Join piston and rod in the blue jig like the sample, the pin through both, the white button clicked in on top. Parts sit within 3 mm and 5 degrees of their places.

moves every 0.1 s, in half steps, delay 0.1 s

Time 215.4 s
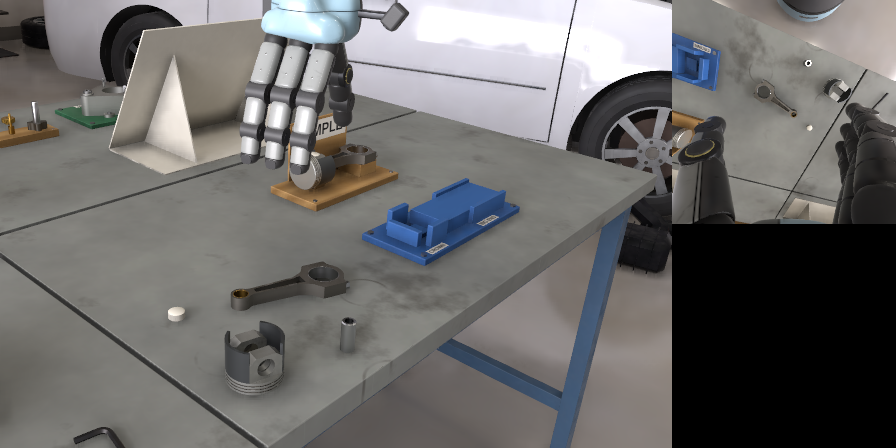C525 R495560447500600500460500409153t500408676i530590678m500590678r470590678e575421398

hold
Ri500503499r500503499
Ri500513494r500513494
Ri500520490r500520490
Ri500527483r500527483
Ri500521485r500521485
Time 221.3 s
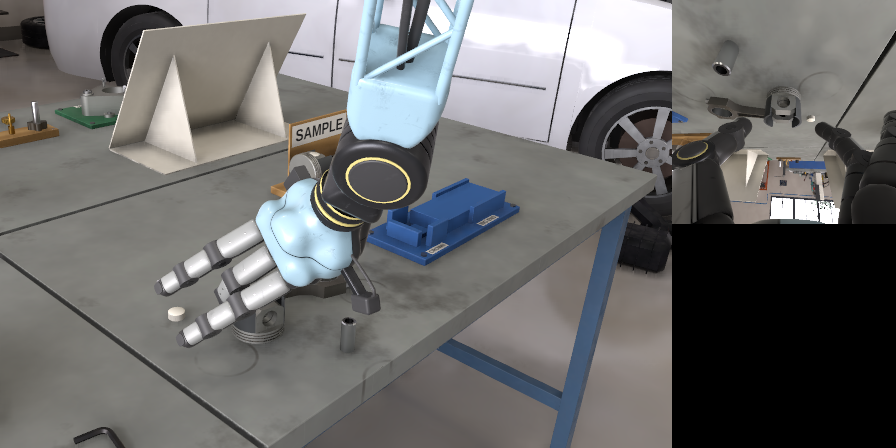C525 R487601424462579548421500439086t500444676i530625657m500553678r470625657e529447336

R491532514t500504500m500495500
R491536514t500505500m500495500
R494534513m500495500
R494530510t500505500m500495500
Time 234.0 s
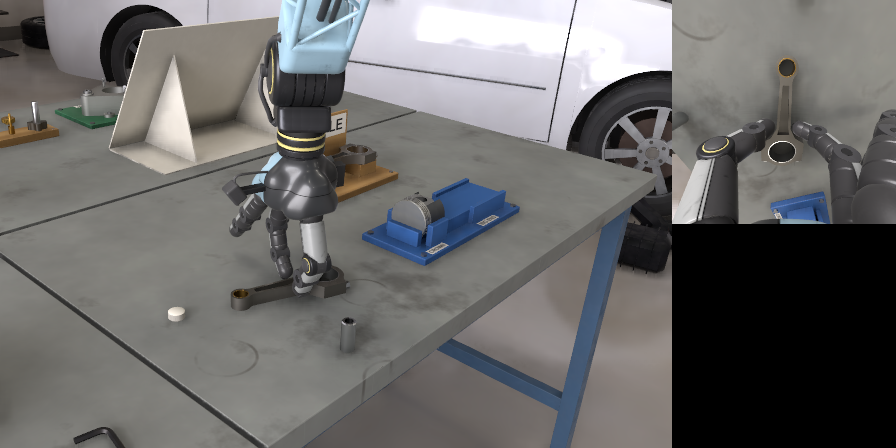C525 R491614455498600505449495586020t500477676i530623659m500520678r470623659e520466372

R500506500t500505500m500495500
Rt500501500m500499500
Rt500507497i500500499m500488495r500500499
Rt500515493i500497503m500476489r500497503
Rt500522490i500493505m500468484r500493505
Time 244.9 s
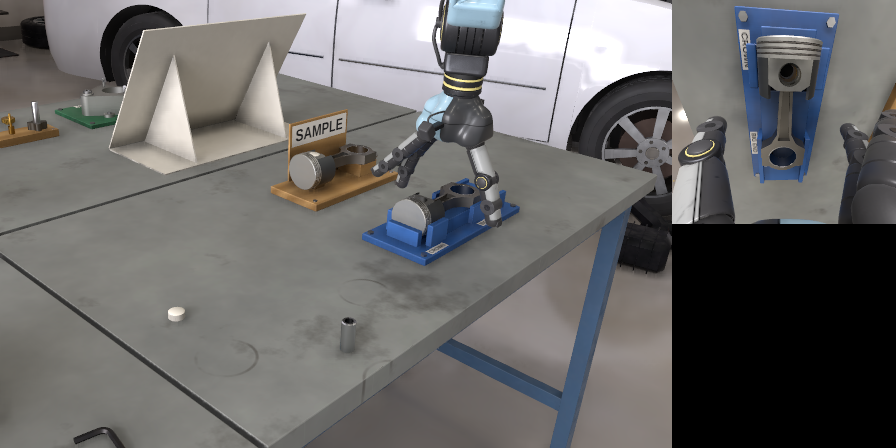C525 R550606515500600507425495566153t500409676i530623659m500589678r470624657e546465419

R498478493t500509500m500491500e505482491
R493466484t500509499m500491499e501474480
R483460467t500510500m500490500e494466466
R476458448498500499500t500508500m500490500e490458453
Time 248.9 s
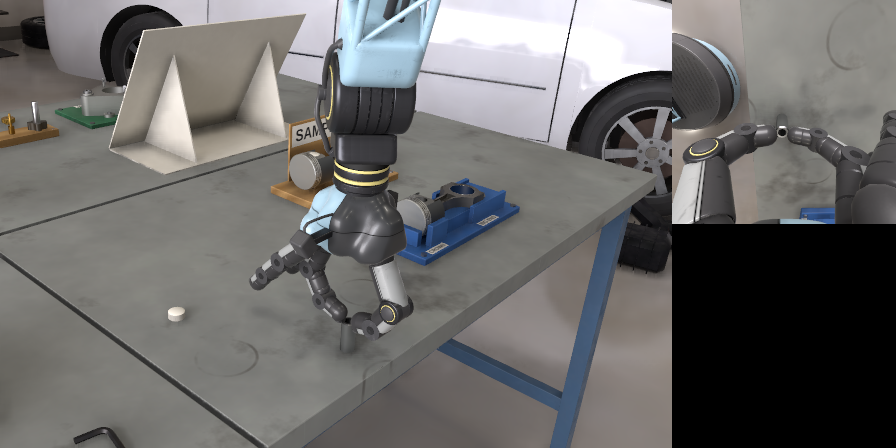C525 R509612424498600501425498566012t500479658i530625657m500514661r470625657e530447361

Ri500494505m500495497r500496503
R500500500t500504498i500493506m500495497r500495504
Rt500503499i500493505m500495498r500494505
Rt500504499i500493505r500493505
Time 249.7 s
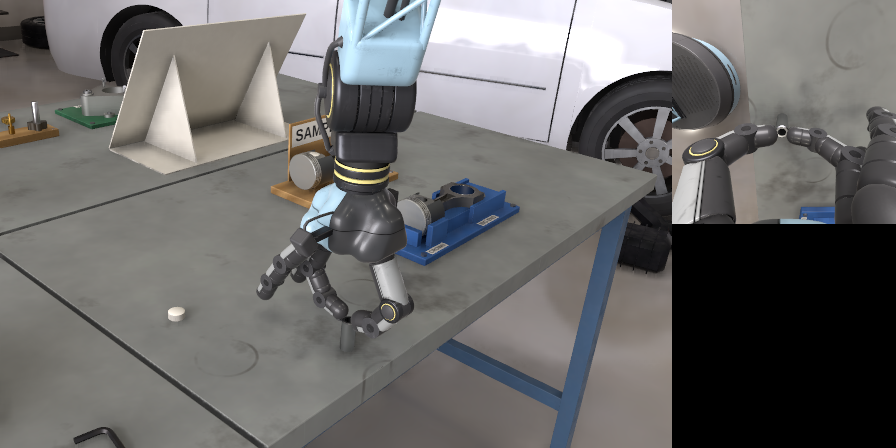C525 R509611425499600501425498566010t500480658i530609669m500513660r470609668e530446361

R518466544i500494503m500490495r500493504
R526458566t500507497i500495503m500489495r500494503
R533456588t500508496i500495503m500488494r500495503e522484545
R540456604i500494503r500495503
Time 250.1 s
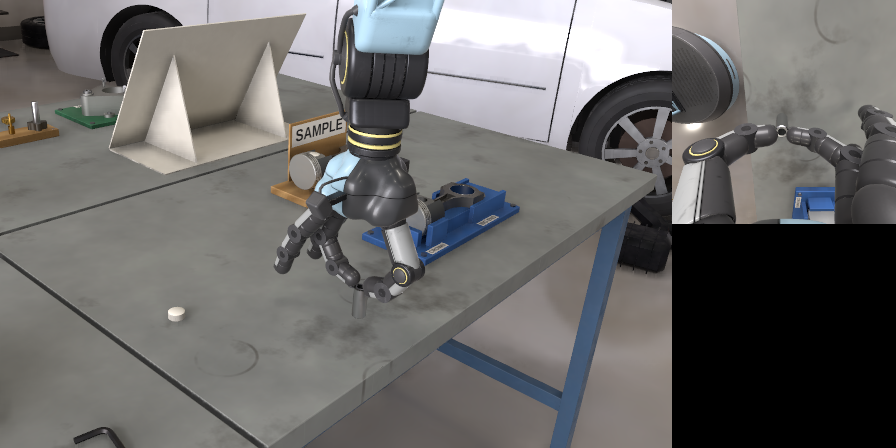C525 R514602438498600501425498566010t500480658i530602673m500513660r470602673e534443367

R544460615m500487493r500494503
R546464620i500496502e519504568
R546468619e522506573
R549470622502500501500
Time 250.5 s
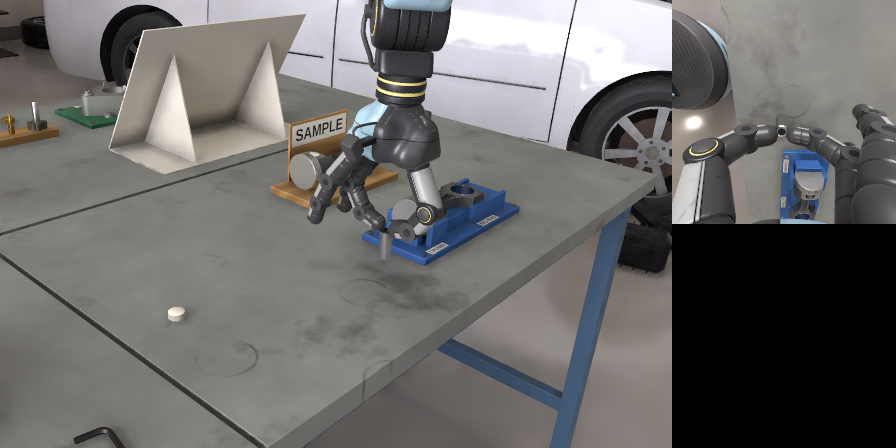C525 R524595462499600501425498566010t500480658i530597675m500513661r470596676e538443381

R549474622i500498501r500498501
R547480621e519526576
R545488614e519528576
R539496600e517530569
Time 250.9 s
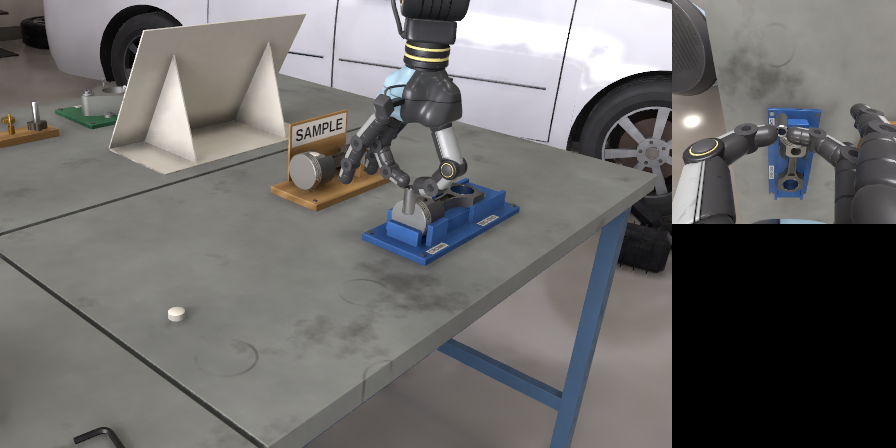C525 R533590488498600501425498566010t500480658i530595676m500513661r470595676e542449397

R528502578e513528556
R521508556e511524540
R516510534
R507508516
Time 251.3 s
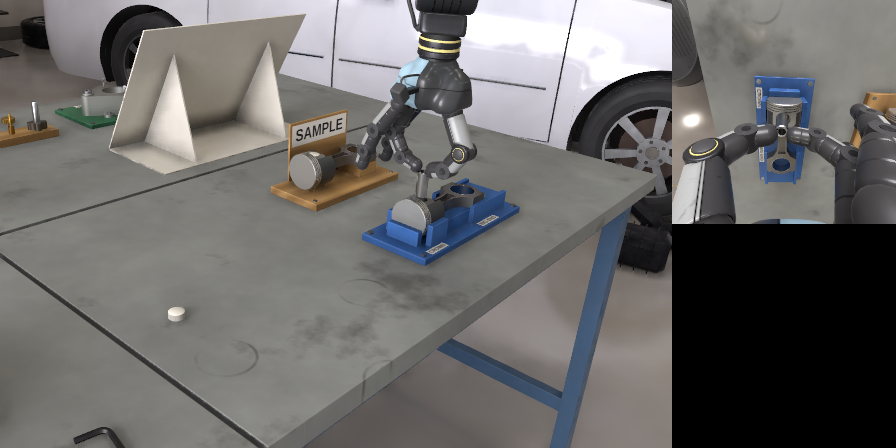C525 R538592501498600501425498566010t500480658i530595676m500513661r470595676e544454407

R502504504
hold
hold
hold
R497502500
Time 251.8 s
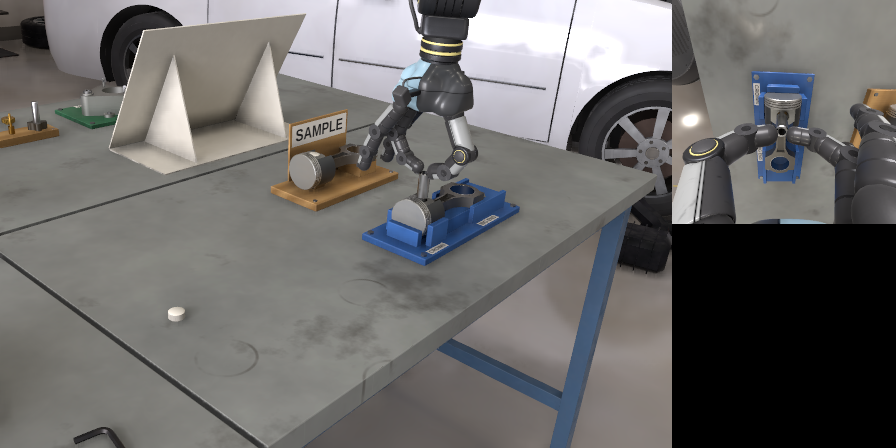C525 R538592502498600502425497566010t500480658i530595676m500513661r470595676e544455407

hold
R497506500
R499508502
R500510500
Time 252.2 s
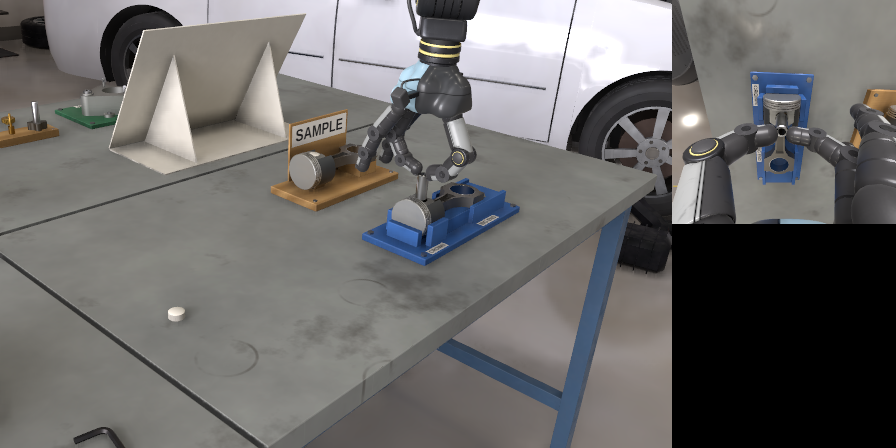C525 R538594502498600502425497566010t500480658i530595676m500513661r470595676e543456408

R500510500
R500510500
R500510500
R498510499
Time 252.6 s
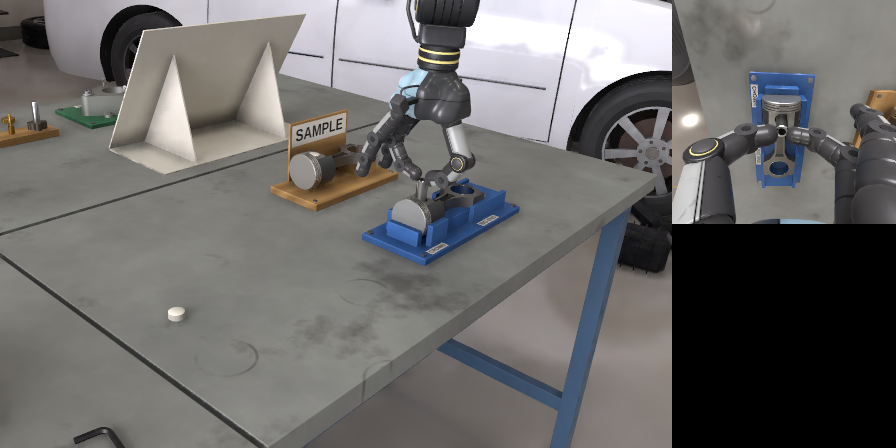C525 R538596502498600502425497566010t500480658i530595676m500513661r470595676e543457408

R498510499
R500510500
R500512500
R500512500
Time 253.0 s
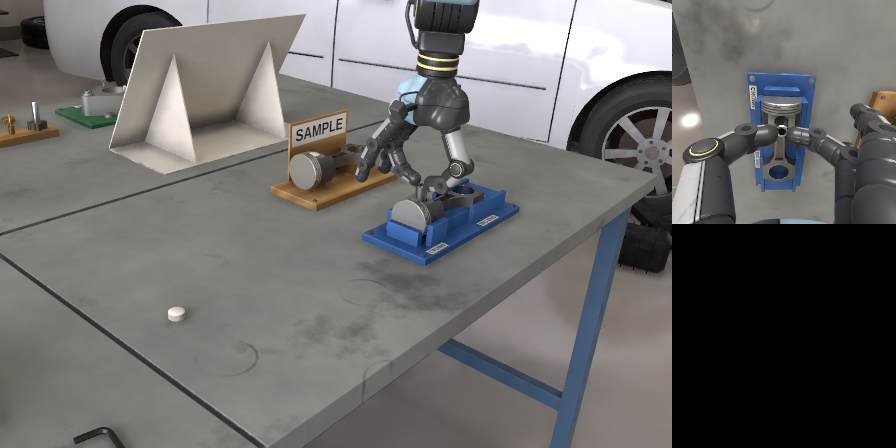C525 R538598502498600502425497566010t500480658i530595676m500513661r470595676e543458409

R500498500
R500498500
hold
hold
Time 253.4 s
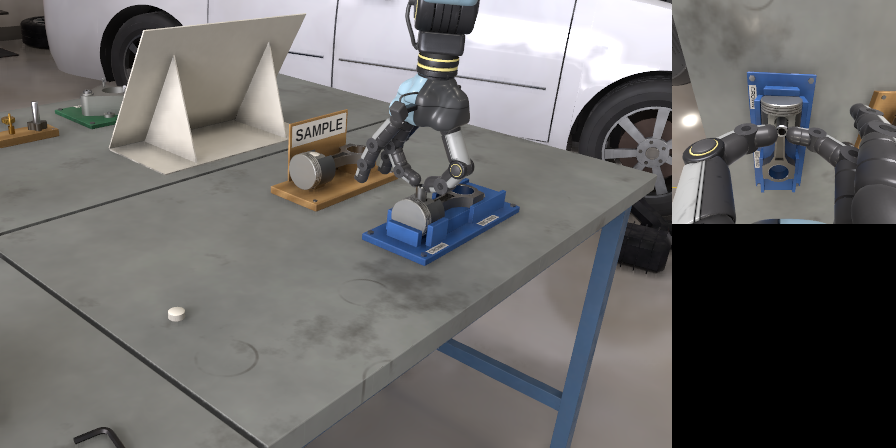C525 R538598502498600502425497566010t500480658i530595676m500513661r470595676e542458409

hold
hold
hold
R500502500
R501506498
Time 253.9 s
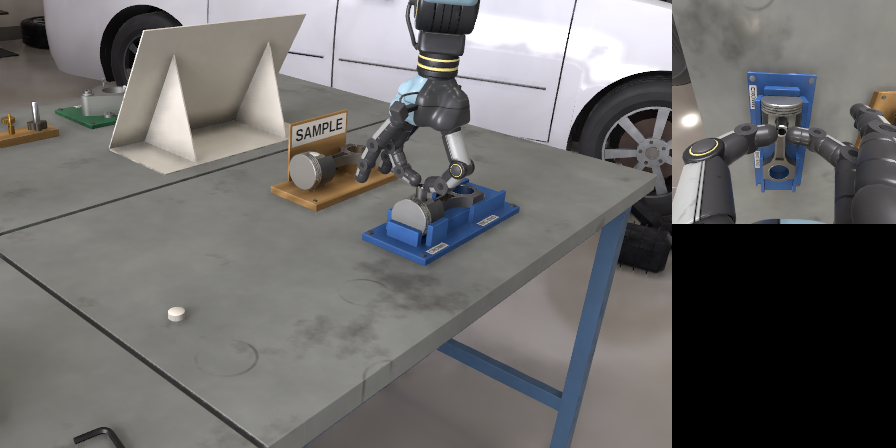C525 R538598502498600502425497566010t500480658i530595676m500513661r470595676e542458409

R501510498
R500510500
R500510500
R500510500
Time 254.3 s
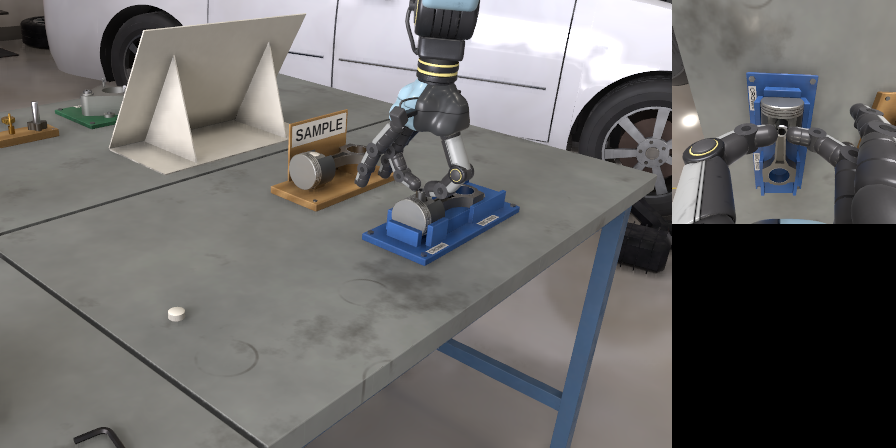C525 R538600502498600502425497566010t500480658i530595676m500513661r470595676e542460410

R501508498
R501506498
R501504498
R500502500
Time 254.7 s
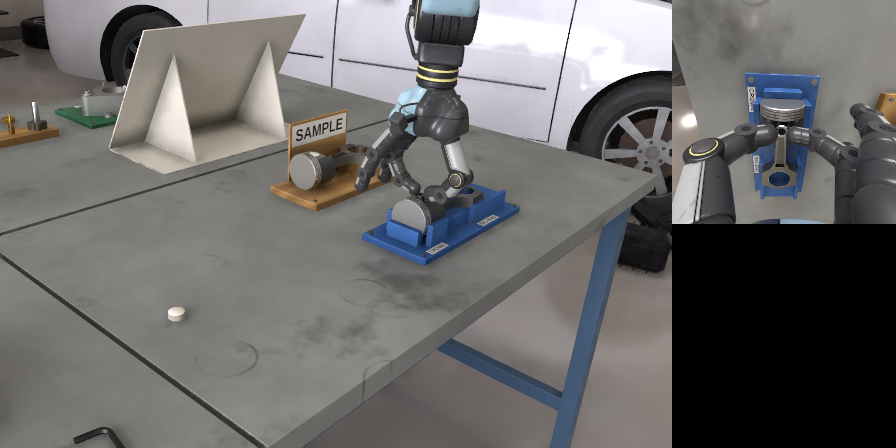C525 R538602502498600502425497566010t500480658i530595676m500513661r470595676e542461410

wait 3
R500498500t500506497m500490495
Rt500502499m500497498
Rt500499500m500501500
R500498500
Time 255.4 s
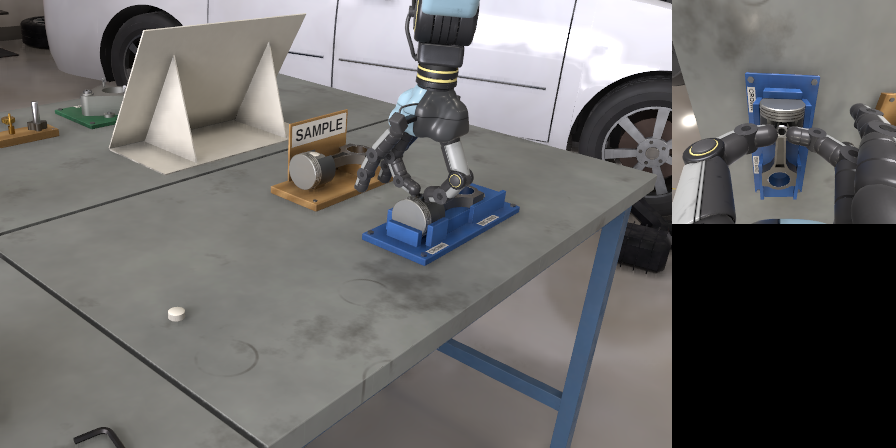C525 R538602502498600502425497566010t500480658i530595676m500513661r470595676e542461410

Rt500498500m500501500
Rt500497500i500511494m500505500r500511494
Rt500494500i500518490m500508500r500519490
Rt500492500i500520488m500510499r500520488
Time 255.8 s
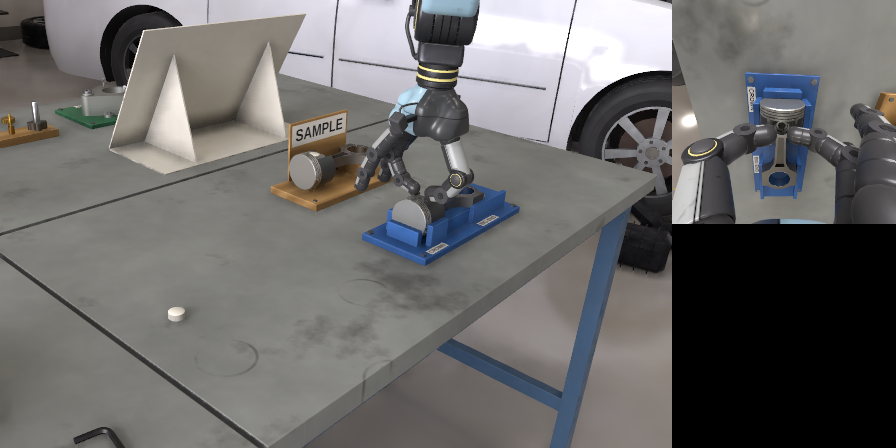C525 R538602502498600502425497566015t500478658i530601673m500516661r470601673e542461410

Rt500493500i500517488m500509499r500515489
Rt500496500i500512491m500506500r500506495
Rt500499499i500508494r500506495
hold
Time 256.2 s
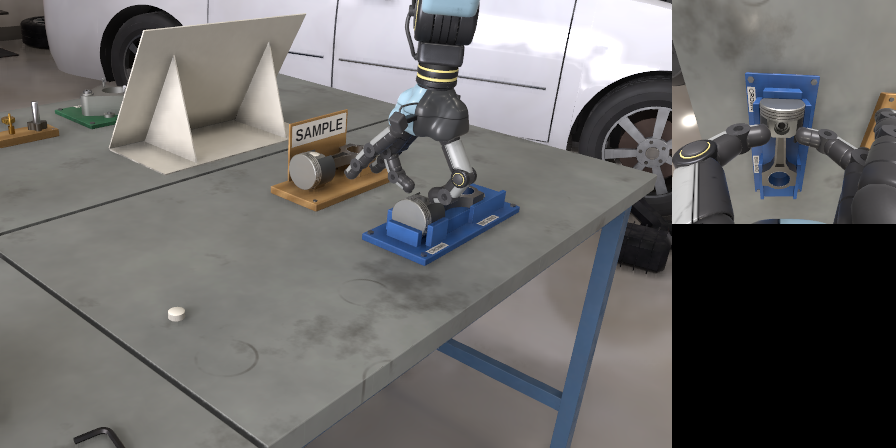C525 R538602502498600502425497566032t500471658i530622659m500526660r470615665e542461410

R500494500i500501499r500506495
R497488497t500500501i500502498
R489482491t500500501
R477482481r500505496
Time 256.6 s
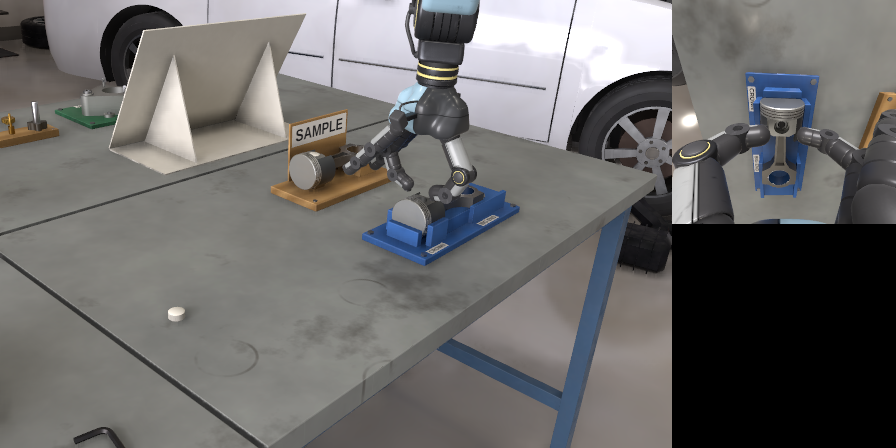C525 R538600501498600502425497566033t500471658i530623659m500526660r470618663e542459409

R457482467r500505496
R439486454r500505496e479488456
R419494437r500503497e471492447
R407504427e465498439
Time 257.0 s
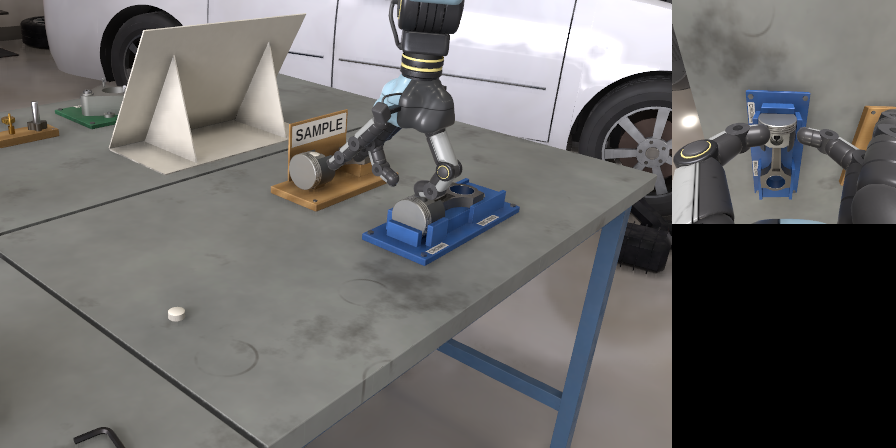C525 R527597494498600502425497566033t500471658i530623659m500526660r470623659e537457400

R397510421e459508434
R394514421r500501499e459512434
R395516420e459516437
R395518420e462520439
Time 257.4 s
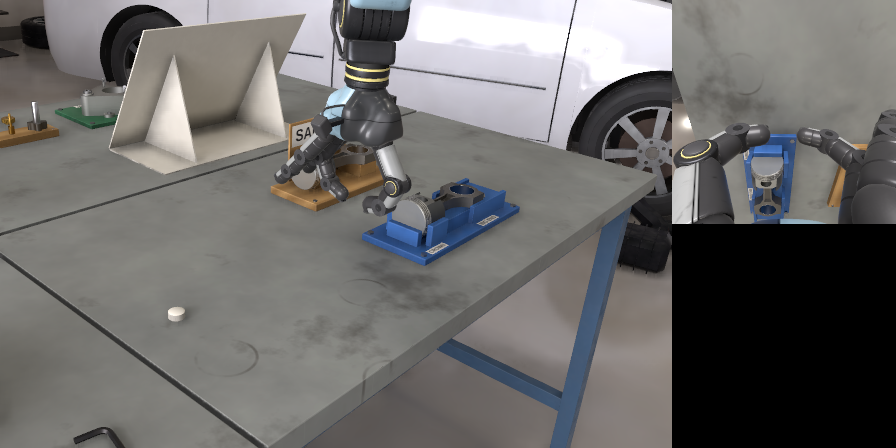C525 R506599477498600502425497566033t500471658i530623659m500526660r470624657e529459386

R395520420e465524439
R395520420e466526440
R395522420e467530443
R395522420e468532445
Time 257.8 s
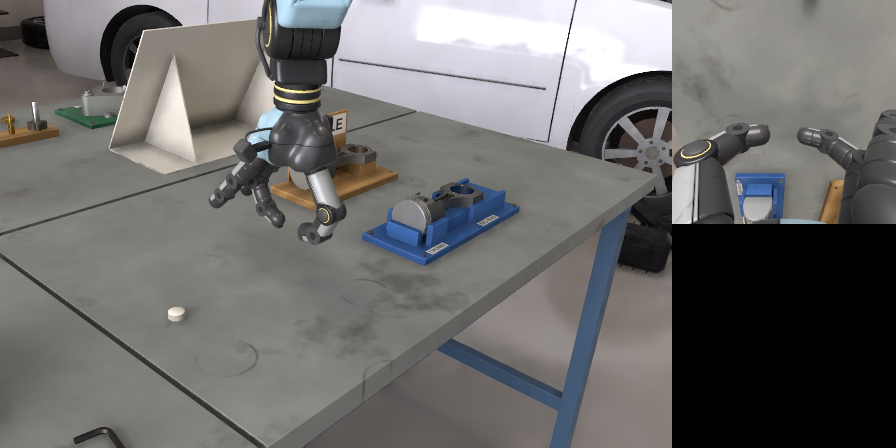C525 R484603460499600502425498566033t500471658i530623659m500526660r470624657e521465373

R400524424
R406524426
R419522437
R435518450e485526474
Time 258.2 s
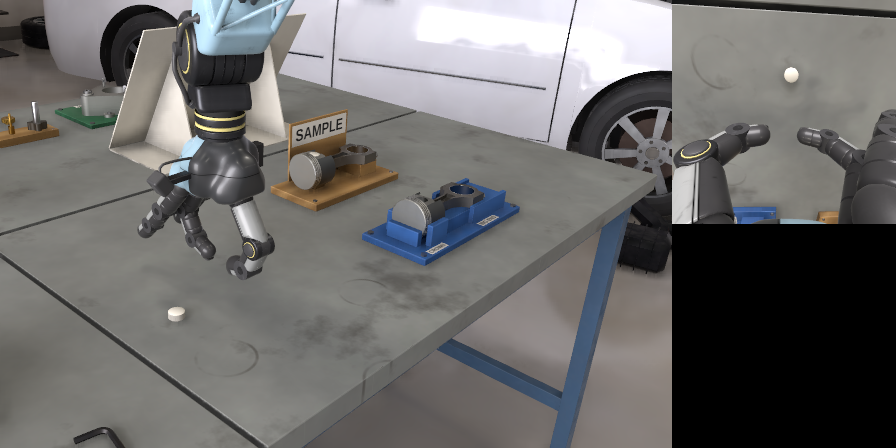C525 R463608443499600502425498567033t500471658i530623659m500526660r470625657e515473362

R456512468
R471506481
R486504488
hold
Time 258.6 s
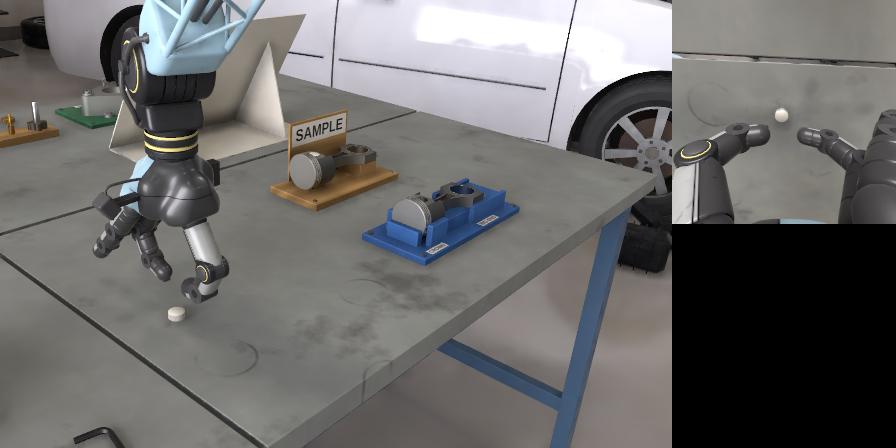C525 R455611437499600502425498566033t500471658i530623659m500526660r470625657e513477359

hold
hold
hold
R502506501t500502500i500502498m500498500
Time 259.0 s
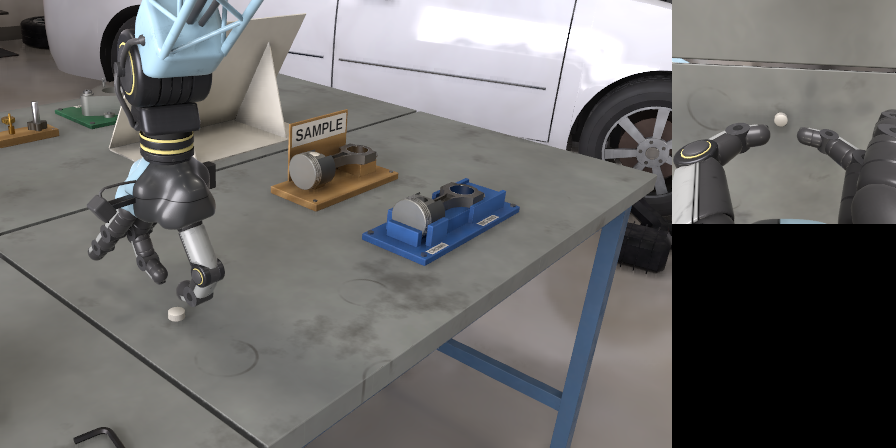C525 R455611437498600502425497566033t500471658i530623659m500526660r470625657e513476359

R503512500t500505500m500495500
R503522500t500505500m500495500
R503526500t500504500m500495500
R503528500t500503500m500495500
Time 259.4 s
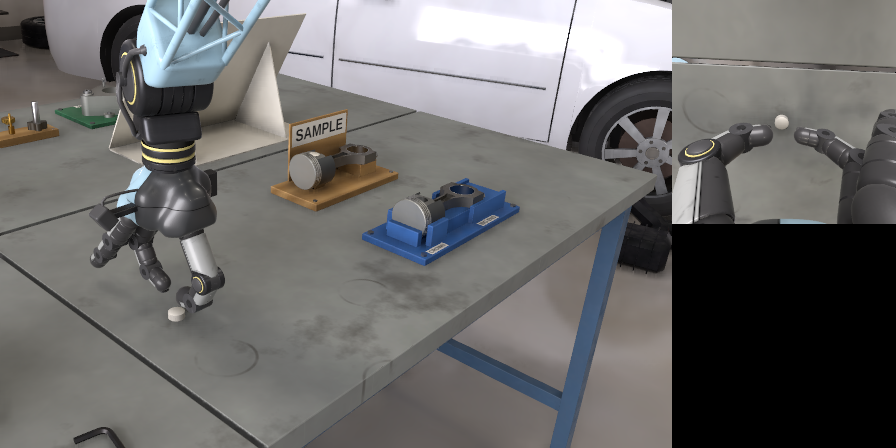C525 R455615437498600502425498566023t500475658i530622660m500521660r470625657e513479360

R500524500t500503500m500495500
R500518500t500503500m500495500
R500512500t500504500m500495500
R500506500t500504500m500495500
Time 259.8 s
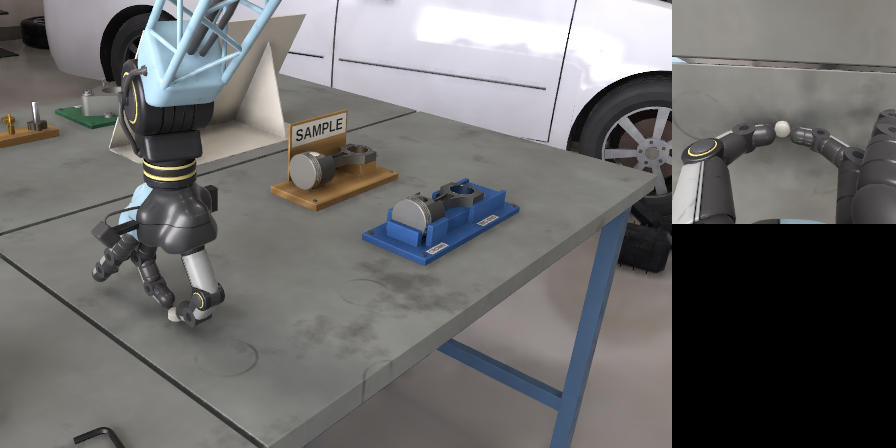C525 R455619437498600502425498566014t500479659i530622660m500515660r470625657e512482360

Rt500501500m500498500
Rt500501498i500502498m500497498r500499501
Rt500503497i500499501m500494496r500494505
Rt500505497i500495504m500492495r500493506
Ri500492506r500492506
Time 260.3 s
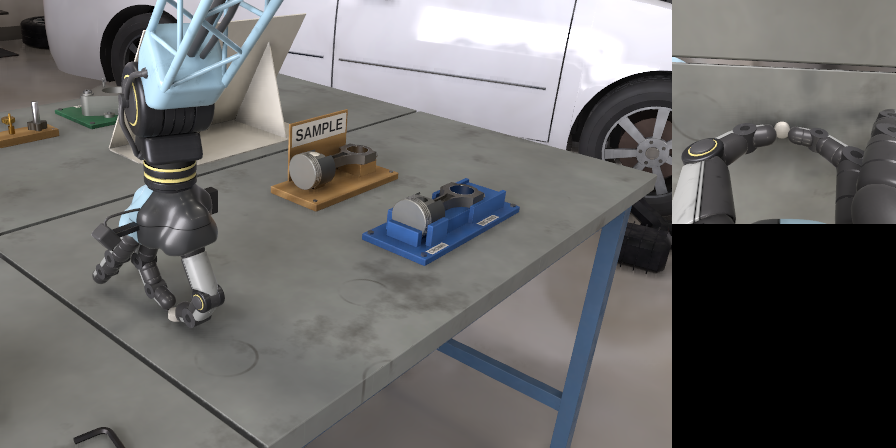C525 R455619437498600502425498566013t500478658i530620661m500515660r470621660e512482360

Ri500491506r500492506
R502496501i500492506r500492506
R506490505i500492505r500492505
R520478514i500492505r500492505
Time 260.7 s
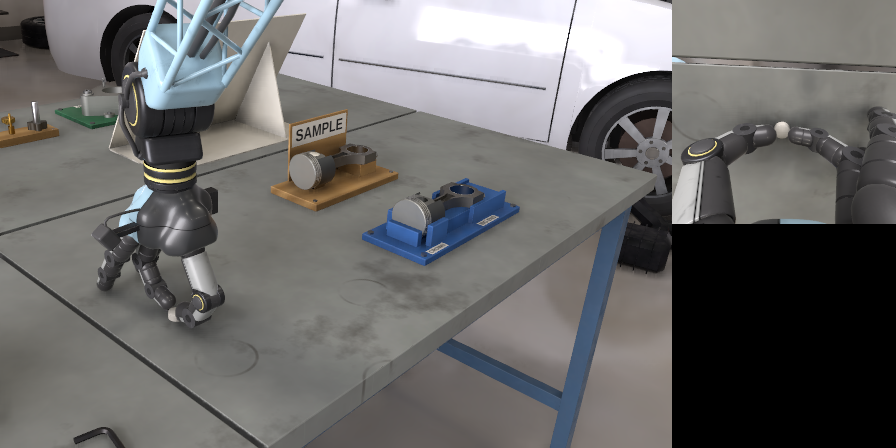C525 R455619437498600502425498566013t500478658i530610668m500515660r470612667e512481360

R533470525i500495503r500492505e514466517
R553462542i500495503r500492505
R573458559r500492504
R593460570
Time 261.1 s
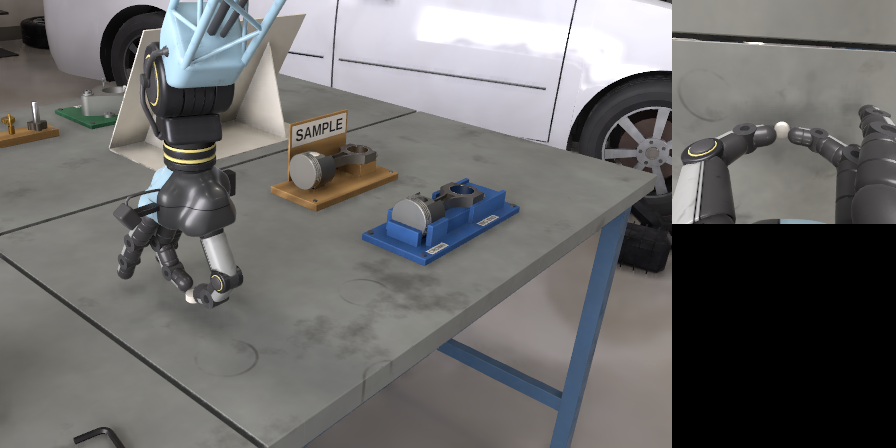C525 R464612444498600502425497566013t500478658i530603673m500515660r470602673e516473365

R602462578i500498501r500496502e535452555
R608466583r500496501e538454563
R610470584e537462562
R610474584e535470561
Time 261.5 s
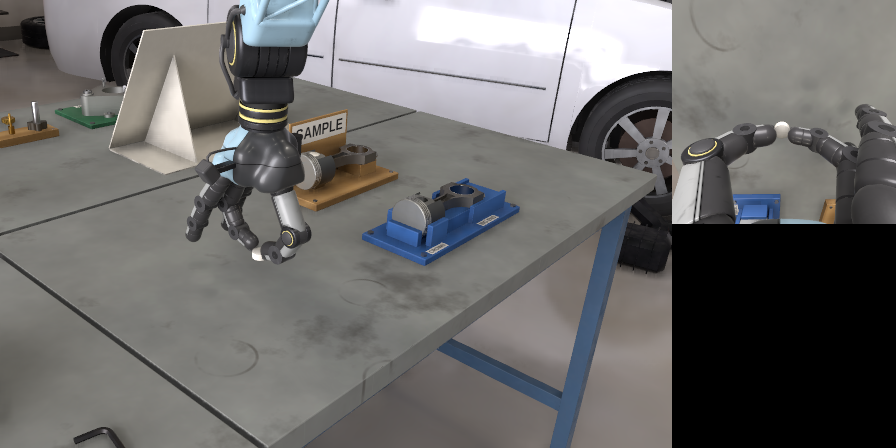C525 R485605460497600502425497566013t500478658i530600674m500515660r470595676e523463377

R607474584e537476562
R610476584e540480565
R610478584e541482566
R611484583e540488567
